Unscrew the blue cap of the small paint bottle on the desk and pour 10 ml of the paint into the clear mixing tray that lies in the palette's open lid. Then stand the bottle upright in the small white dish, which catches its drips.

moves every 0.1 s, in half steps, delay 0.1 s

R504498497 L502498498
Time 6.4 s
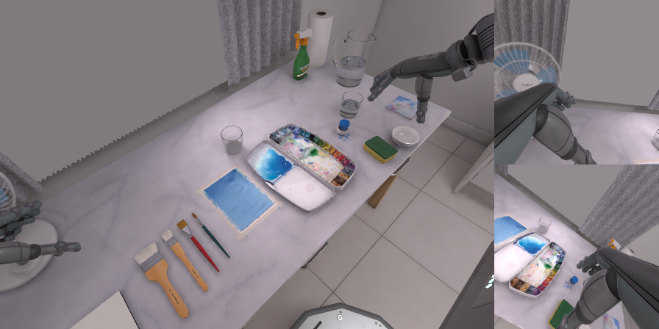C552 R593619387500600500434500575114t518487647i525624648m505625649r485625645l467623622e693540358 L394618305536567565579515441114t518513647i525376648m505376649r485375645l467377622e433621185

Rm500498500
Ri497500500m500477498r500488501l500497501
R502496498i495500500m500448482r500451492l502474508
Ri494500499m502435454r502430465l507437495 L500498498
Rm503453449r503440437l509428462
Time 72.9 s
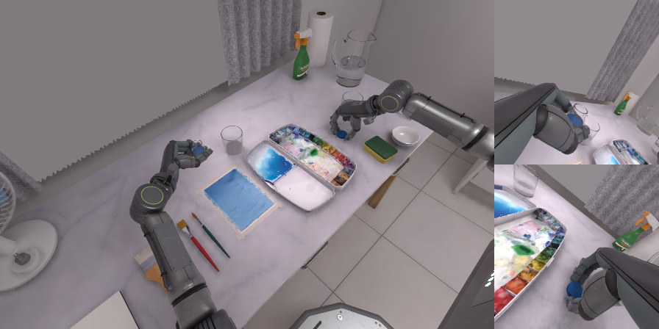C552 R580680424500600500435500576034t517531648i529582649m507584649r488551567l474549561e658630345 L459645378570544556555517419001t529460645i520438645m507445572r488449566l474450560e478639253

R499486496t501483500i499515500m500511500r500498504
R499472496t501484499i499513499m500507500r500498508l501498507
R500450498t500495500i500505499m500502500l501500504
R498430498t500502500i500498500m500499500r500499505l501500504
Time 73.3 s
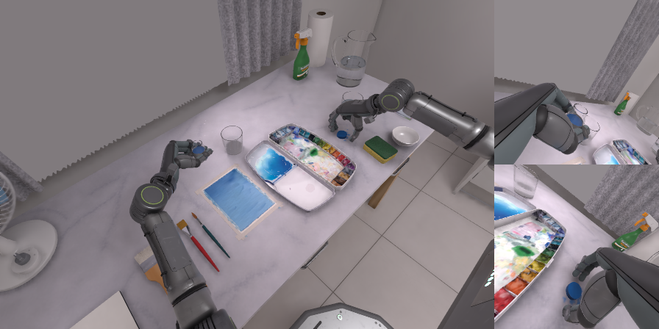C552 R580677424500600500435500576064t518514647i528597648m508595649r488548575l474547567e659629346 L459645378570544556555517418001t529460645i520438645m507445572r488449566l474450560e478639253

R492398497
R477370491500498500500m500498500r500500502l500499503
R449354483496492503500r500500502
R417358473490484503500
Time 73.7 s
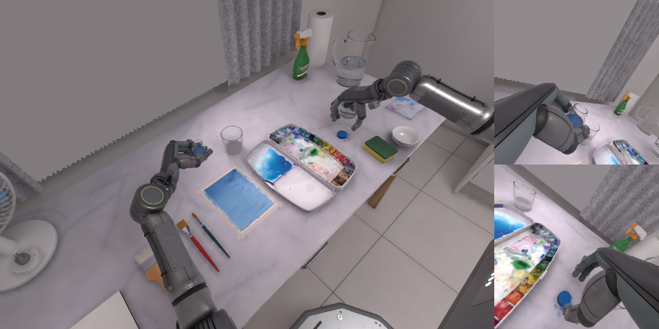C552 R577659423500600500434500575057t518518648i528593649m507593649r488548578l474546570e661621353 L459645378570544556555517418001t529460645i520438645m507445572r488449566l474450560e478639253

R384378464485474506500
R356404456483468506500 L499498496502500500500
R339426450481464507500
R331440447481464509500 L499496496504500499500
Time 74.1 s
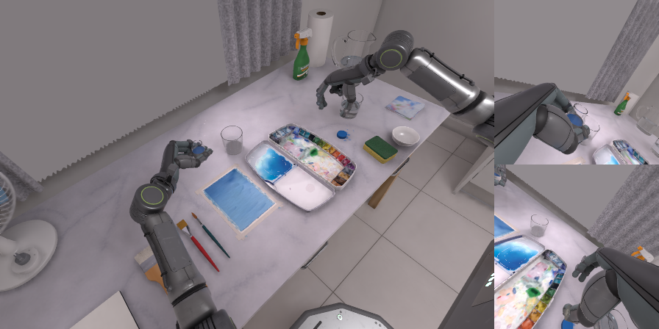C552 R556642417497600491423503564057t518518648i528593649m507592649r488548578l474546571e645620364 L459645378570544557555517419001t529460645i520438645m507445572r488449566l474450560e478639253

R329448445481462509500 L501496494504500497500
R329450445481464509500 L501496494506498497500
R327452446481464509500 L501496492506498497500
R327452446481464509500 L501496492506498497500
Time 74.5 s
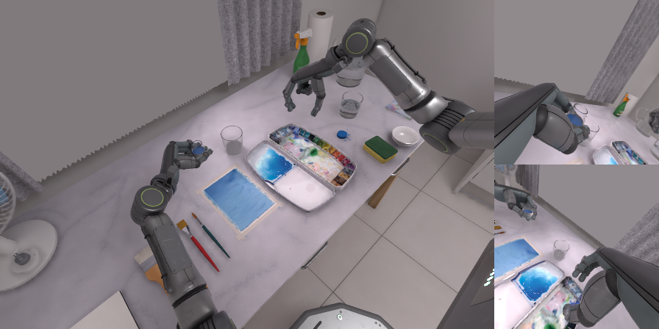C552 R529634408496598480412506547057t518518648i528593649m507592649r488548578l474546571e615623368 L459645378570542558556519419001t529460645i520438645m507445572r488449566l474450560e478639253

R327452448481464509500 L501496492506498497500
R327452446483464508500
R327452446483464508500
R329452445483466508500
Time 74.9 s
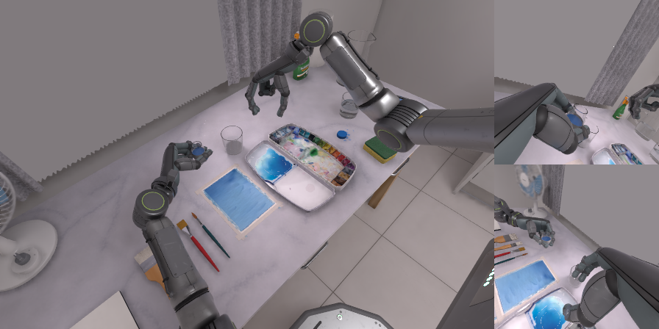C552 R501627399497595469404506527057t518518648i528593649m507592649r488548578l474546571e586619369 L459645377570540560557520420001t529460645i520438645m507445572r488449566l474450560e479640252

R329452445483466510500
R331454447483466510500
R337456448483468510500
R352460452485470508500
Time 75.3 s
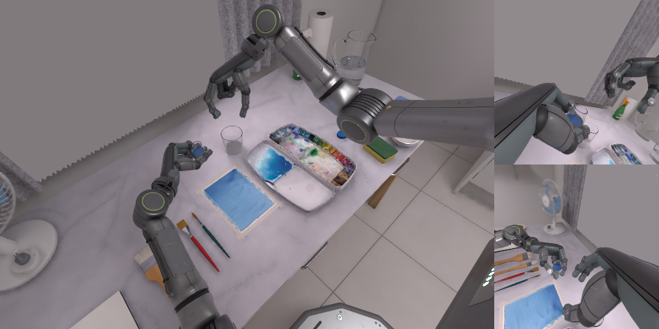C552 R474620390500591458400503507057t518518648i528593649m507592649r488548578l474546571e560606367 L459645377570540560557520420001t529460645i520438645m507445572r488449566l474450560e479640252

R382466462489478508500
R413474472493484505500
R451484483497492505500
R479492493
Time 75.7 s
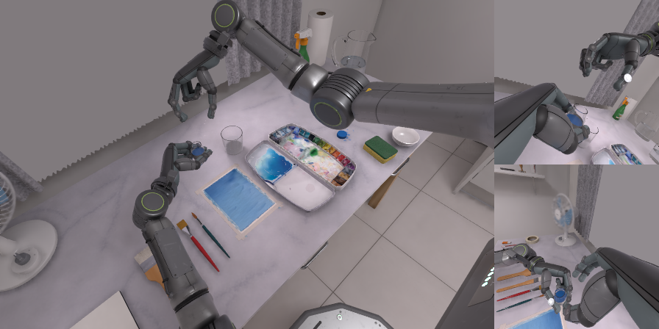C552 R457615384503588453400501495057t518518648i528593649m507592649r488548578l474546571e546592365 L459645377570540560557520420001t529460645i520438645m507445572r488449566l474450560e479640251

hold
hold
hold
hold
